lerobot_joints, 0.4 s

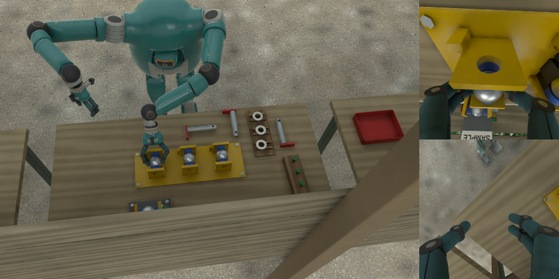R joints 123 99 -91 110 110 -94 -13, 420 -370 201, -1 -1 -100, 65 76 -1, 66, tips 0 -42 146, 12 41 147, -12 41 147. L joints 114 18 -89 64 -114 69 168, 646 -92 71, 57 0 -82, 1 100 0, 47, tips 0 31 145, 12 -33 146, -12 -33 146. Torso joints 438. Base. Camera 1388 30 1558, -48 8 -87, 12 99 2
{"right_j1.pos": 123.0, "right_j2.pos": 98.9, "right_j3.pos": -90.6, "right_j4.pos": 110.1, "right_j5.pos": 110.4, "right_j6.pos": -93.7, "right_j7.pos": -13.4, "right_grip.pos": 53, "right_thumb_x.pos": 0.0, "right_thumb_y.pos": -42.1, "right_thumb_z.pos": 145.9, "right_index_x.pos": 11.5, "right_index_y.pos": 41.5, "right_index_z.pos": 146.6, "right_middle_x.pos": -11.5, "right_middle_y.pos": 41.5, "right_middle_z.pos": 146.6, "left_j1.pos": 113.8, "left_j2.pos": 17.9, "left_j3.pos": -88.6, "left_j4.pos": 64.3, "left_j5.pos": -113.9, "left_j6.pos": 68.7, "left_j7.pos": 168.5, "left_grip.pos": 37, "left_thumb_x.pos": 0.0, "left_thumb_y.pos": 31.5, "left_thumb_z.pos": 144.8, "left_index_x.pos": 11.5, "left_index_y.pos": -32.7, "left_index_z.pos": 146.5, "left_middle_x.pos": -11.5, "left_middle_y.pos": -32.8, "left_middle_z.pos": 146.5, "t1.pos": 437.7, "forward.pos": 0.0, "left.pos": 0.0, "turn_left.pos": 0.0}

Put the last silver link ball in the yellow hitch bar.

{"right_j1.pos": 123.0, "right_j2.pos": 98.9, "right_j3.pos": -90.6, "right_j4.pos": 110.1, "right_j5.pos": 110.4, "right_j6.pos": -93.7, "right_j7.pos": -13.3, "right_grip.pos": 53, "right_thumb_x.pos": 0.0, "right_thumb_y.pos": -42.4, "right_thumb_z.pos": 145.9, "right_index_x.pos": 11.5, "right_index_y.pos": 41.1, "right_index_z.pos": 146.6, "right_middle_x.pos": -11.5, "right_middle_y.pos": 42.4, "right_middle_z.pos": 147.0, "left_j1.pos": 113.8, "left_j2.pos": 17.9, "left_j3.pos": -88.6, "left_j4.pos": 64.4, "left_j5.pos": -113.9, "left_j6.pos": 68.8, "left_j7.pos": 168.5, "left_grip.pos": 45, "left_thumb_x.pos": 0.0, "left_thumb_y.pos": 36.9, "left_thumb_z.pos": 145.0, "left_index_x.pos": 11.5, "left_index_y.pos": -38.4, "left_index_z.pos": 146.6, "left_middle_x.pos": -11.5, "left_middle_y.pos": -38.6, "left_middle_z.pos": 146.6, "t1.pos": 437.6, "forward.pos": 0.1, "left.pos": 0.1, "turn_left.pos": 0.0}
